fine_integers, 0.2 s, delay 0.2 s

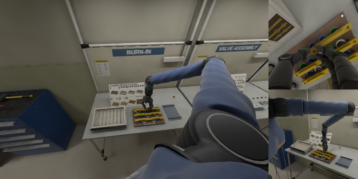R 561 -553 78, -1 0 -100, -93 -37 1, 16, tips 0 -20 176, 15 18 178, -15 19 178. Base. Camera 123 -60 887, 62 -45 -64, -59 -81 0
56134,-55294,7789,25944,-17657,-210,1550,0,-1962,17646,1517,1824,17781,-1517,1853,17809,0,0,0

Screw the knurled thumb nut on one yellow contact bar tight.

56007,-55380,7543,17208,-26157,-229,1517,0,-1908,17643,1517,1801,17815,-1517,1847,17833,-4,-2,-2
